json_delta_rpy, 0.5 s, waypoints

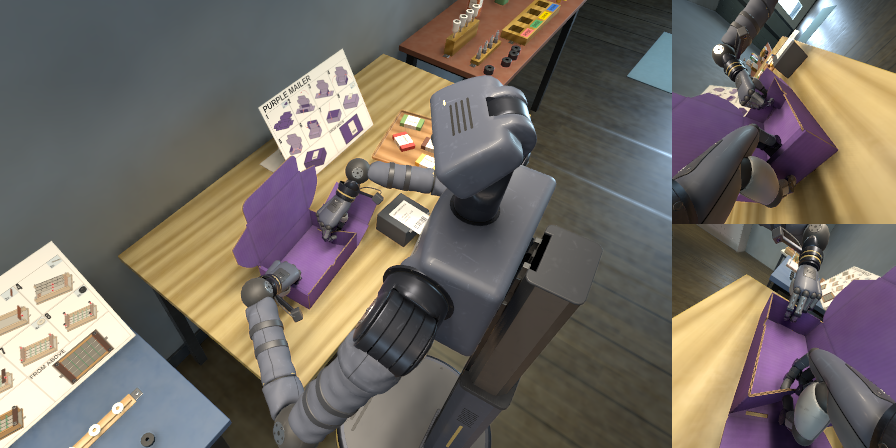R 427 -164 34, -6 10 -99, 29 95 8, 0, tips 10 36 106, 20 49 106, 7 45 62, -10 43 56, -22 42 51. L 440 51 43, 21 -13 -97, 3 99 -13, 12, tips 15 -31 123, 24 -58 124, 6 -58 123, -10 -43 54, -22 -41 52. Base. Camera -33 545 1161, 34 -53 -78, -85 -53 0

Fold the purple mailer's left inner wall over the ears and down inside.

{"right": {"position": {"x": 0.2, "y": 0.1, "z": -7.8}, "rotation": {"roll": 0.0, "pitch": 0.5, "yaw": 0.0}, "thumb": {"thumb_x": 9.1, "thumb_y": 19.1, "thumb_z": -11.0}, "index": {"index_x": 2.8, "index_y": -14.9, "index_z": -10.4}, "middle": {"middle_x": 0.0, "middle_y": 0.1, "middle_z": 0.0}, "ring": {"ring_x": -0.1, "ring_y": -0.4, "ring_z": -0.2}, "little": {"little_x": 0.6, "little_y": 0.2, "little_z": -0.5}}, "left": {"position": {"x": -2.2, "y": 1.7, "z": -23.9}, "rotation": {"roll": 0.9, "pitch": 2.3, "yaw": -0.5}, "thumb": {"thumb_x": 0.2, "thumb_y": 0.4, "thumb_z": 0.1}, "index": {"index_x": 0.0, "index_y": -0.1, "index_z": 0.0}, "middle": {"middle_x": 0.0, "middle_y": -0.1, "middle_z": 0.0}, "ring": {"ring_x": -0.2, "ring_y": 0.0, "ring_z": 1.4}, "little": {"little_x": 0.4, "little_y": 0.2, "little_z": 0.3}}}
